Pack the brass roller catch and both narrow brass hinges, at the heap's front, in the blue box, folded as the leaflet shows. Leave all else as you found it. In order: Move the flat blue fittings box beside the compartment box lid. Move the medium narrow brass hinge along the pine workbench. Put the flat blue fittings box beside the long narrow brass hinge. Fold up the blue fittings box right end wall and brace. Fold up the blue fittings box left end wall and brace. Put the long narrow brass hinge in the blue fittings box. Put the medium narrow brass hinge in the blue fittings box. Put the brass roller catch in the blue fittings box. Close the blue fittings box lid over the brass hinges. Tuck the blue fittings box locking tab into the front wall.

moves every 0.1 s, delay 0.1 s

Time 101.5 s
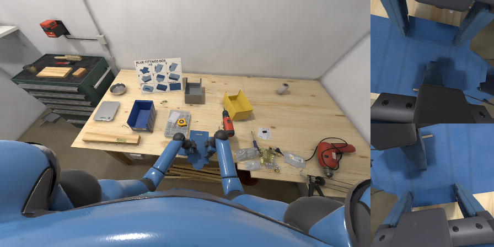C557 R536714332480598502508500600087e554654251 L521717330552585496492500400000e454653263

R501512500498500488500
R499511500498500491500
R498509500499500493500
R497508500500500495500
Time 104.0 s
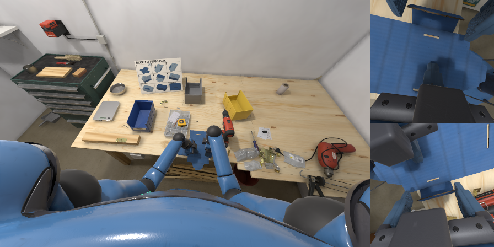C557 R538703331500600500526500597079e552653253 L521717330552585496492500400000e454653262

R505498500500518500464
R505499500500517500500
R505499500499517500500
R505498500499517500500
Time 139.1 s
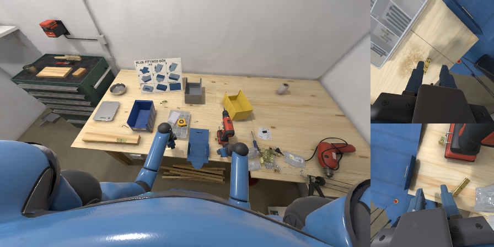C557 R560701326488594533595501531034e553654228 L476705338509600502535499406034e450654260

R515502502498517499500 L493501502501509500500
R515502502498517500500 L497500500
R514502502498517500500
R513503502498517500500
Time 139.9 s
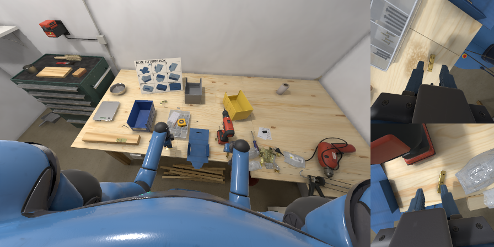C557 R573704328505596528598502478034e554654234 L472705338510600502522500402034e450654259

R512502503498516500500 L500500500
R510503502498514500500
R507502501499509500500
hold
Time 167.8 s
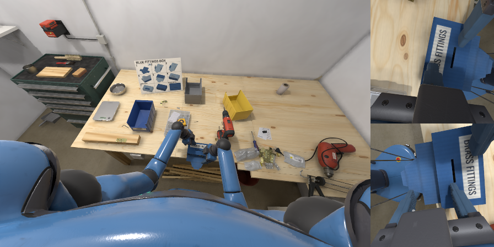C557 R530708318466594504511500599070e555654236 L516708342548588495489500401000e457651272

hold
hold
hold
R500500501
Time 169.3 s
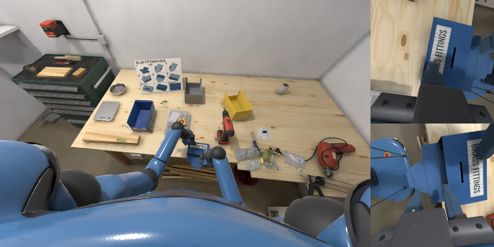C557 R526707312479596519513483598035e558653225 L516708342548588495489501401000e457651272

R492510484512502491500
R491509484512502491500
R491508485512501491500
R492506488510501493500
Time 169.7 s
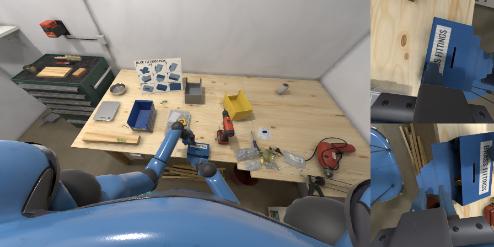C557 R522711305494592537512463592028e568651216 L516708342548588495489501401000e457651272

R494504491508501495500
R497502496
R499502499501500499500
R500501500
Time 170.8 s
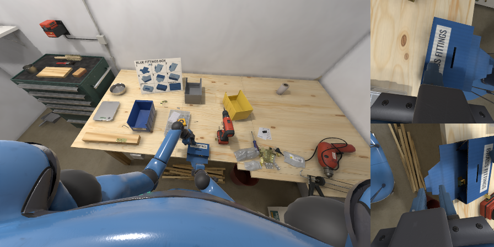C557 R520712301500588547510453588028e576649217 L516708342548588495489501401000e457651272

hold
R499505502502501500500
R497510502505502499500
R497511503505502499500
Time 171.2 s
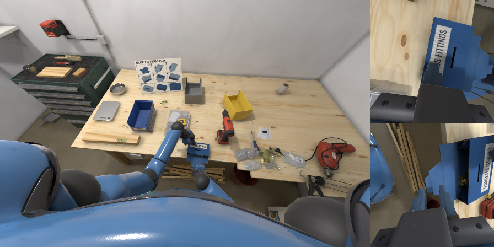C557 R520714301501587549511451587028e576649217 L516708342548588495489501401000e457651272

R498510503504501500500
R499508504503501500500
R500506504503500500500
R500503503
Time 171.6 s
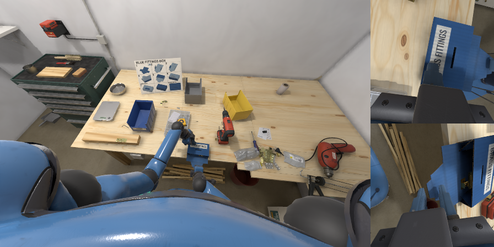C557 R519718302502584554512446583028e576650219 L516708342548588495489501401000e457651272

hold
R500500501
R500500501500500500472
hold
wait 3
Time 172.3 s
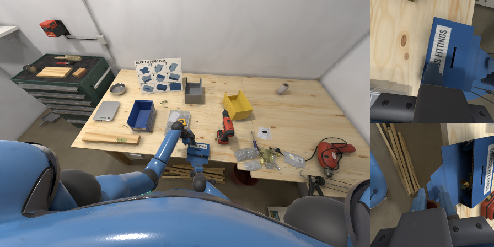C557 R519718303502583555511445583024e576650219 L516708342548588495489501401000e457651272

hold
hold
hold
R500501500499500500500
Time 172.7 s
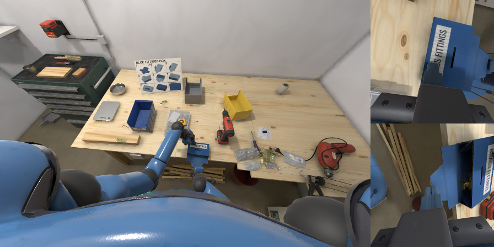C557 R519718303502583555511445583001e576650219 L516708342548588495489501401000e457651272

R500499501495500501500
R500498501490500501500
R500498501486501501500
R501498501484501502500
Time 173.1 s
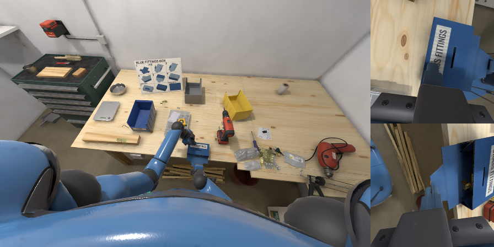C557 R519718303501588547512454588001e574650219 L516708342548588495489501401000e457651272

R501499501483500502500
R501501501483500502500
R501502501483500502500
R501503501483500502500
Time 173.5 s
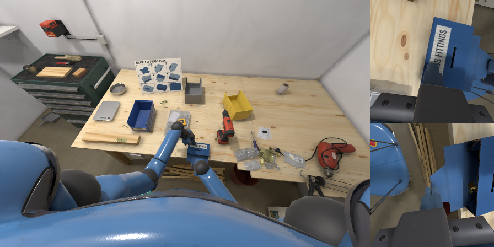C557 R519717303498597522513478597001e565652223 L516708342548588495489500401000e457651272

R500503501484500502500
R500503500484500502500
R500502500483500502500
R500502500483500502500
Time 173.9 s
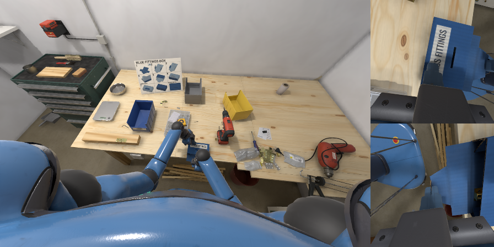C557 R519718304494600497513504599001e558654232 L516708342548588495489500401000e457651272

R500503500483500502500
R500503500483500502500
R500504500483500502500
R500504499483500502500
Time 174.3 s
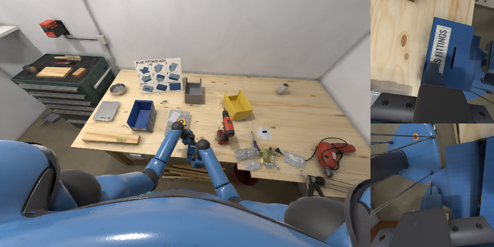C557 R519719304491595472513529595001e552654244 L516708342548588495489500401000e457651272

R500504499485500501500 L499506498
R500504499489500501500
R500504499494500501500
hold
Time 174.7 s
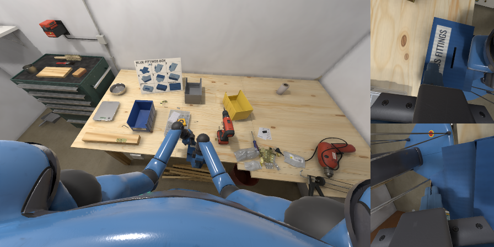C557 R519720304488588454512547587001e549653256 L516708342548588495489501401000e457651272

hold
R500498498505500499514
R500494497511500498500
R500491496514499497500
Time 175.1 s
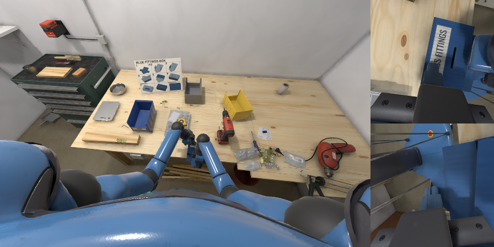C557 R519719304489590458513543589001e549653255 L516708342548588495489501401000e457651272

R500489495516499495500
R499489493516499494500
R498489494517499494485
R499493493517500495500
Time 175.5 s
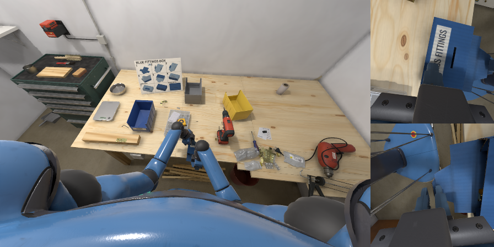C557 R519714302496598481514519597015e553654242 L516708342548588495489501401000e457651272

R499498490517500497500
R499504490518500498500
R499509491518500498500
R499516494518500498500
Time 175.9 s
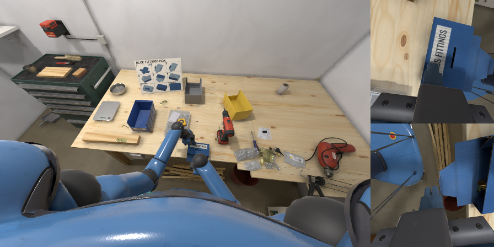C557 R518714298501600508514492599000e561654228 L516708342548588495489501401000e457651272

R499521499518500497500
R501523505518500497500
R502521511517500498500
R502514516515499499500
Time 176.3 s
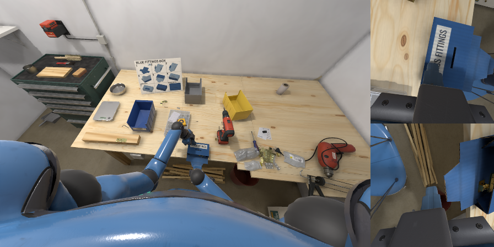C557 R518723298506593535513464593000e570652223 L516708342548588495489501401000e457651272

R502505518514499499500
R501493513509500499500
R501484508505501499500
R500479506
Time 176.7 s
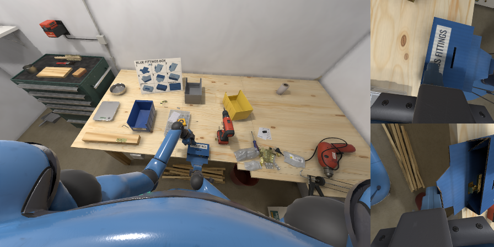C557 R519722304507586551512449585000e572651223 L516708342548588495489501401000e457651272

R501477506
R502476509
R502478513500499500521
R502482517
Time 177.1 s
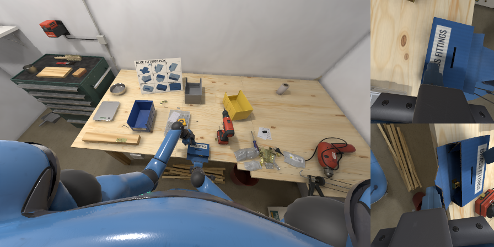C557 R520712307507585551512448585000e572651221 L516708342548588495489501401000e457651272

R503486520
R503491522
R503496522
R502499519
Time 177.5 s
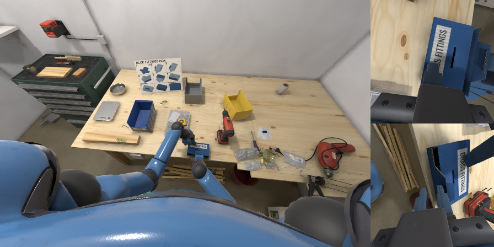C557 R521707316507585551511448585021e567652223 L516708342548588495489501401000e457651272

R502501516
R501503513
R501505511
R500505505
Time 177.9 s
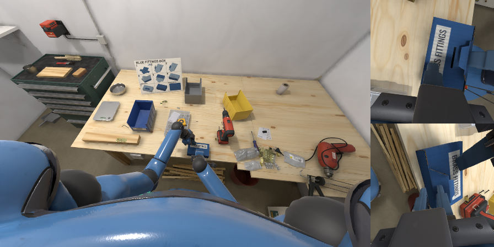C557 R522708322507586551511448585020e563653226 L516708342548588495489501401000e457651272

R499504499
hold
R499502499
hold
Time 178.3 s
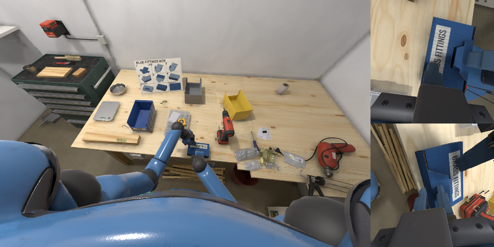C557 R521709322507585552511447584021e563653226 L516708342548588495489501401000e457651272

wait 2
R500503498
R499504496
R499505496
R500505497
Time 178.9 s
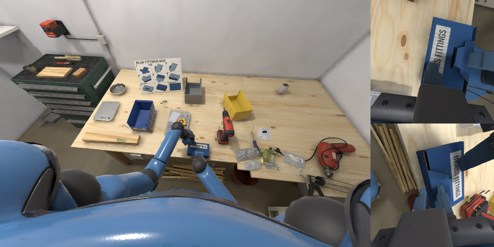C557 R521709321507585552512447584021e564653226 L516708342548588495489501401000e457651272

hold
hold
hold
hold
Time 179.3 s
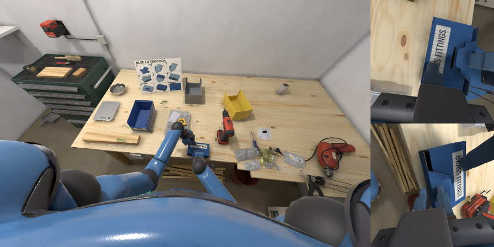C557 R521710320507585552511447584021e564653225 L516708342548588495489501401000e457651272

hold
R501505501
R501506502
hold
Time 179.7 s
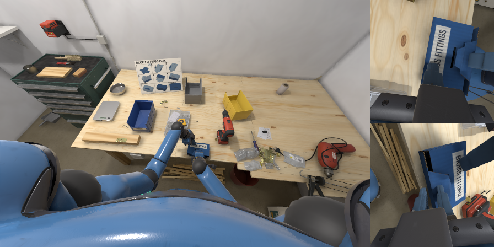C557 R521710321507585552511447584021e564653225 L516708342548588495489501401000e457651272

hold
hold
hold
hold
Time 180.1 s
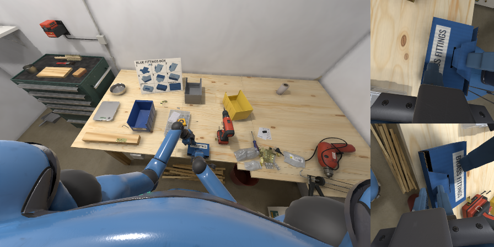C557 R521710321507585552511447584021e564653226 L516708342548588495489501401000e457651272

hold
R501503502
R501503505
R501503506
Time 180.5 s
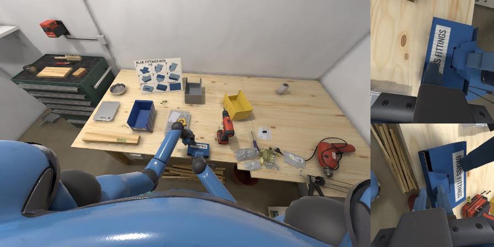C557 R521710321507585552511447584021e564653226 L516708342548588495489501401000e457651272

R501502505
R501502503
hold
hold
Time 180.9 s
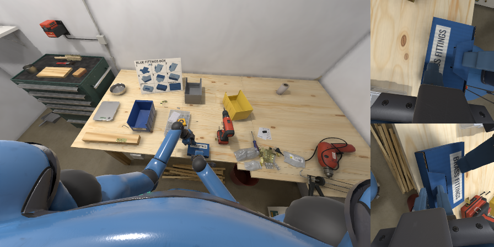C557 R522710323507585552511448584021e563653227 L516708342548588495489501401000e457651272

R501502503
R501501505
R501502506
R501502506
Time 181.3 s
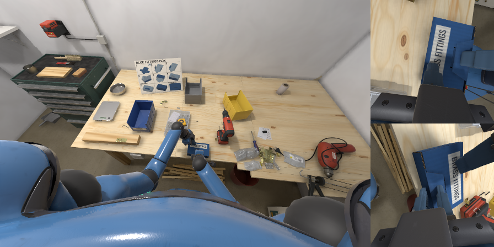C557 R522710324507585552511448584021e562653227 L516708342548588495489501401000e457651272

R500504503
R499505502
R499506502
hold
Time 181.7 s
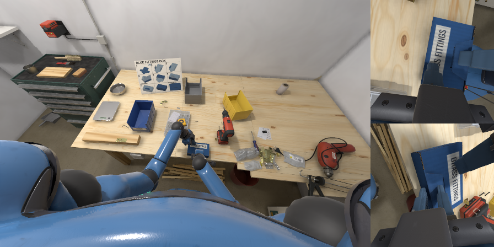C557 R522711325507585552511447584022e561654228 L516708343548588496489501401000e457651272

hold
R499500500
R499494498
R499489496
R499488495
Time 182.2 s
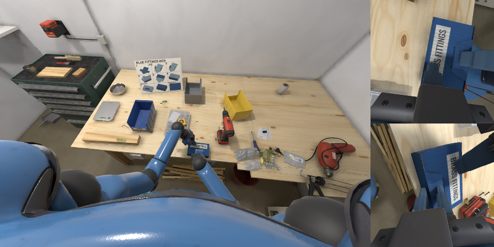C557 R522710324507585552511448584021e562654227 L516708342548588495489501401000e457651272

R500493497
hold
hold
hold
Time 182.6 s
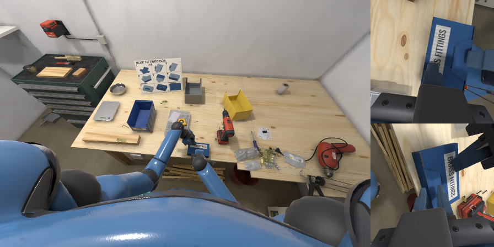C557 R522706323507585552511448585021e563653227 L516708342548588495489501401000e457651272

R502490500499500501539 L499495499
R506481499498500501500 L496484498499500501540
R518481498494499504500 L488476497500500503540
R530484496489498507500 L475475493501501506540
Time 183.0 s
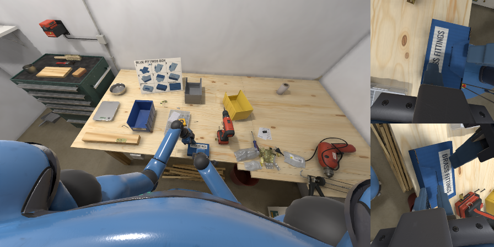C557 R524701322505587549512451586026e563653225 L515703341547588495489500401000e456651271

R536485494488498508500 L464474489501502509540
R537486493488498508500 L458474487501502511540
R537486494487498508500 L461479488501501510540
R536486495487498508500 L469484492501501508534
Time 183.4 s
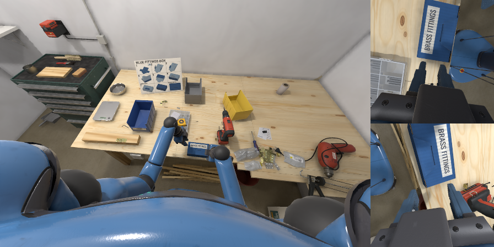C557 R540694320492594532514469594060e558653223 L499692337535594496487500401033e453653266

R531489496489498507500 L482492496
R524492497492498505500
R513496498495499502500
hold
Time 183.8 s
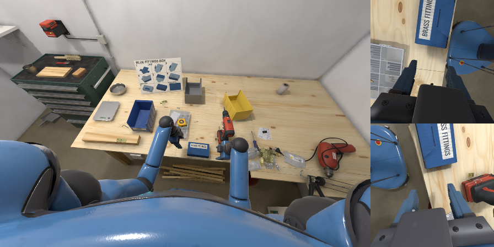C557 R552690318482597518514484598060e554654230 L493689335530595496486500401060e452653263

hold
hold
hold
hold
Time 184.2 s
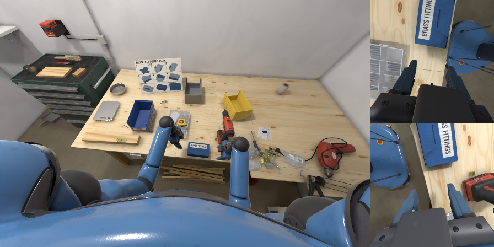C557 R552690318482597517513485598060e554654231 L493689335529595496486500401060e452653264

hold
hold
hold
hold
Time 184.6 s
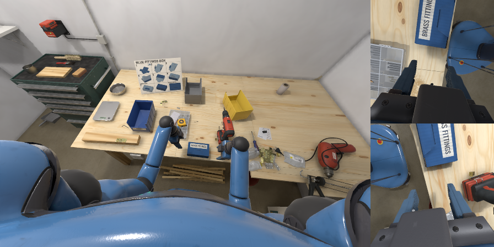C557 R552690318482597517514485598060e554654231 L493689335529595496486500401060e452653264

hold
hold
hold
hold
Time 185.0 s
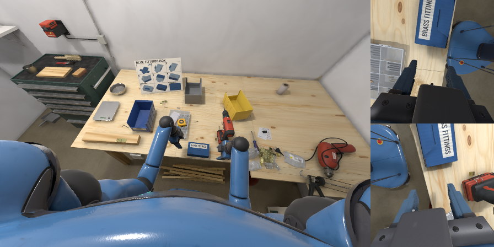C557 R552690318482597517514485598060e554654231 L493689335529595496486500401060e452653264

hold
hold
hold
hold
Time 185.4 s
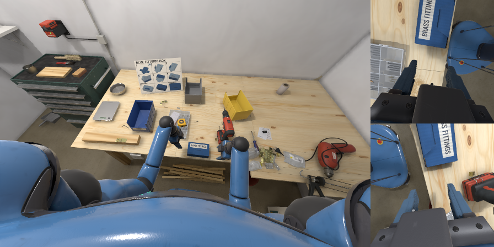C557 R552690318482597517514485598060e554654231 L493689335529595496486500401060e452653264

done
